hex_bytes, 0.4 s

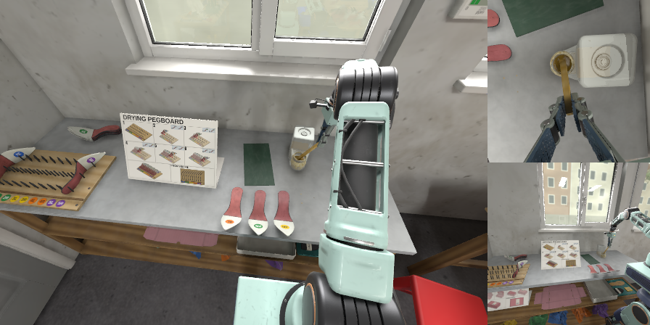R 334 588 636, -3 100 0, 3 0 100, 13. Base. Head 6 49. Camera 757, 0 75 66, 100 0 0

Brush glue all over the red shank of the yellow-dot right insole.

8E47F86927D55F57C8EFC800800800800800
